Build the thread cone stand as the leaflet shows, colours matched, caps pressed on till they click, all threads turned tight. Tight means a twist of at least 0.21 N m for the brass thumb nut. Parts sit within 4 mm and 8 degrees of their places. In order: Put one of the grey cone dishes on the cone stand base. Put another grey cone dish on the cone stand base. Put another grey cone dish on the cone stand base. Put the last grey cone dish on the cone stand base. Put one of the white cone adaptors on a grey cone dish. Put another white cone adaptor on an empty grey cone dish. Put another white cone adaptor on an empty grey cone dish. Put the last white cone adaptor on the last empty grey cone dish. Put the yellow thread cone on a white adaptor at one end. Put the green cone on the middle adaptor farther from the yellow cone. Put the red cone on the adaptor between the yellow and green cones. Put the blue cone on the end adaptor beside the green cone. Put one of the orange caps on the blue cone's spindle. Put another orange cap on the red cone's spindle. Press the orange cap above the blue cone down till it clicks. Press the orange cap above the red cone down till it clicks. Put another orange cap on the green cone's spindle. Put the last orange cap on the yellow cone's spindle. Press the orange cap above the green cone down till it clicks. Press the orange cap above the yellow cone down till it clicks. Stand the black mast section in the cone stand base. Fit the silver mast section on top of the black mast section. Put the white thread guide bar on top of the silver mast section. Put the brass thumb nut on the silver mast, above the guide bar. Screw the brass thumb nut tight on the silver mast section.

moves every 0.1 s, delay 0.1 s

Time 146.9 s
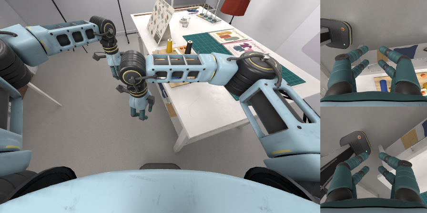C558 R485600307500600500537500593021t519481631i519519631m481519631r481481631e561549305 L449600365500600500484500599022t519519631i519481631m481481631r481519631e414535297 E500557

B538550438
B540552435
B542554433
B543556431
B544557429
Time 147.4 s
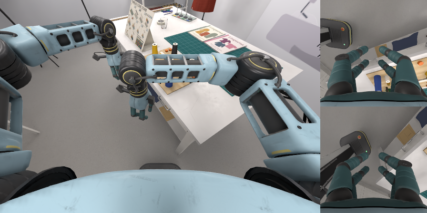C558 R485600307500600500537500593021t519481631i519519631m481519631r481481631e561549306 L449600365500600500484500599022t519519631i519481631m481481631r481519631e414535297 E500557

B545558428
B546559427
B547559426
B547560425
B547560425
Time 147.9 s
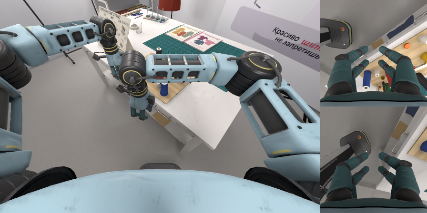C558 R485600307500600500537500593021t519481631i519519631m481519631r481481631e562549306 L450600365500600500484500599022t519519631i519481631m481481631r481519631e415535297 E500557

B547559426
B546558427
B545558428
R502499499 B544557429
B543555431
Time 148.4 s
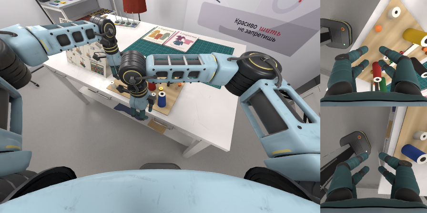C558 R485600307500600500537500593021t519481631i519519631m481519631r481481631e562549305 L450600365500600500484500599022t519519631i519481631m481481631r481519631e415535297 E500557

B541553434
B539551437
B537549440
B535546443
B532543447
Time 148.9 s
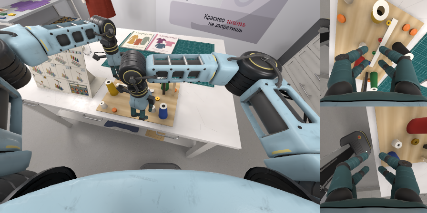C558 R485600307500600500537500593021t519481631i519519631m481519631r481481631e562549305 L450600365500600500484500599022t519519631i519481631m481481631r481519631e415535297 E500557

B530540451
B527536455
B524533460
B521529464
B518526469
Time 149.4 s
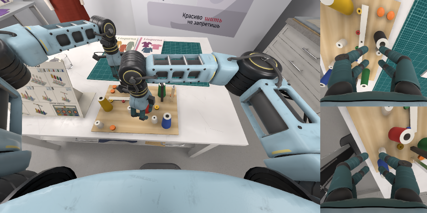C558 R485600307500600500537500593021t519481631i519519631m481519631r481481631e562549305 L450601365500600500484500599022t519519631i519481631m481481631r481519631e415535296 E500557

B515521474
B512517480
B509513485
B506509490
hold
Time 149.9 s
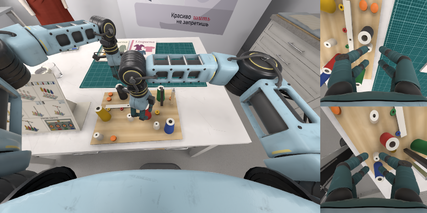C558 R485600306500600500537500593021t519481631i519519631m481519631r481481631e562549305 L450600364500600500484500599022t519519631i519481631m481481631r481519631e414535296 E500557

hold
hold
hold
hold
hold
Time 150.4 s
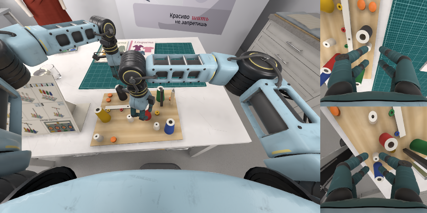C558 R485600307500600500537500593021t519481631i519519631m481519631r481481631e561549305 L449600365500600500484500599022t519519631i519481631m481481631r481519631e414535297 E500557

R509509498500499500500 L506509496500499500500
R518520495500498500500 L514520492500497500500
R530535493500496500500 L522535487500495500500
R536543492500495501500 L526544485500494500500
R530544493500496500500 L522544487
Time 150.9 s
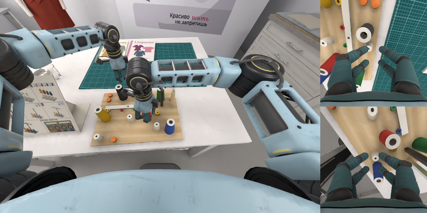C558 R490606306500600500536500593021t519481631i519519631m481519631r481481631e566552305 L453606363500600500481500598022t519519631i519481631m481481631r481519631e415537298 E500557

R519538495 L514537491500498500500
R508524497 L505523495
L501511497
hold
hold
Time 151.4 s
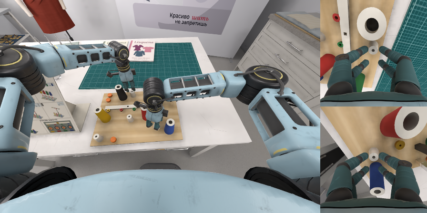C558 R497620304500600500532500595021t519481631i519519631m481519631r481481631e573558303 L458620360500600500478500597022t519519631i519481631m481481631r481519631e416542299 E500557

R501500499
hold
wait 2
R499499498 L499499499
hold
hold
